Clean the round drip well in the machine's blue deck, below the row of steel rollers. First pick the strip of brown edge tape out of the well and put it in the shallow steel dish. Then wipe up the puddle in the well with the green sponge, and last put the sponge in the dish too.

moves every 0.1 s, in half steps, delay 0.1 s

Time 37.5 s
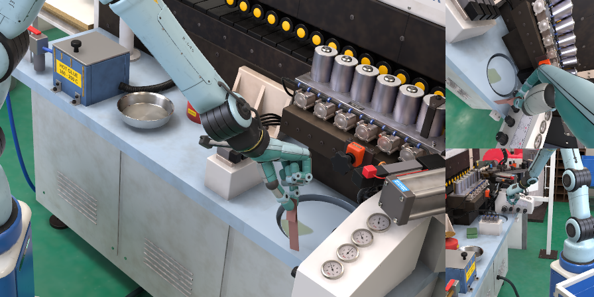C533 R552723551542585467563499578000t518553646i519567648m508554574r488551566l474550560e436598552

R388450544490466485500t502513495i502486495
R387464565494458489500t502515493i503484493
R389478580495454491500t502518492i503481492
R389484589498452492500t503520491i504479491
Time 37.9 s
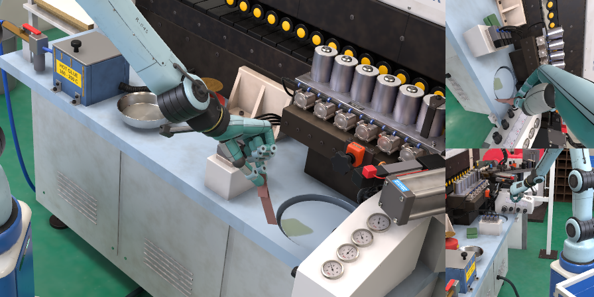C533 R537717560553580473547499588000t519554646i519567647m508554574r488551566l474550560e417594554

R389486594498450492500t503521490i504478490
R390486595499450494500
R393488596499450494500t502521490i502478490e418500508
R395490600499450494500e419508505
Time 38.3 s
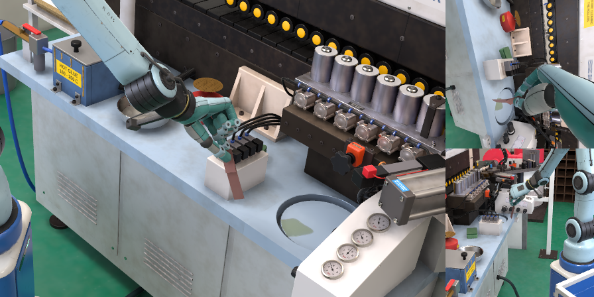C533 R518714578563576488519499598000t518554646i519566647m508554574r488551566l474550560e403592556

R400490601499448494500e428510502
R407492606498448496500e441510500
R416492613497450504500e460508497
R424494620497454511500
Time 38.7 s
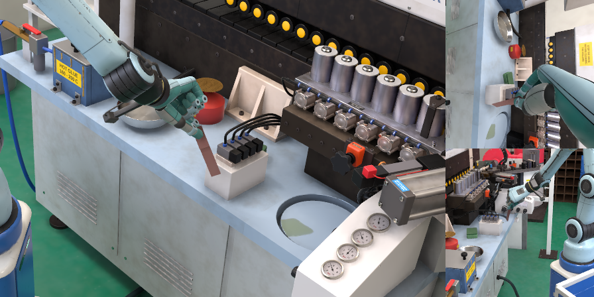C533 R504712595566575505492501600000t518554646i520566647m508554574r488551566l474550560e392594556

R431494625495454516500
R438496631495456516500
R444498632493456517500
R448498635495456516500
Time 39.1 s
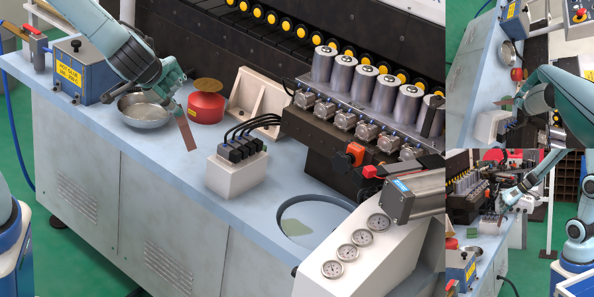C533 R495712614559580515471504596000t518554646i520566647m508554574r488551566l474550560e393593556

R448498637494456519500
R448498637496454518500
R451498637494454519500
R451498637496456518500
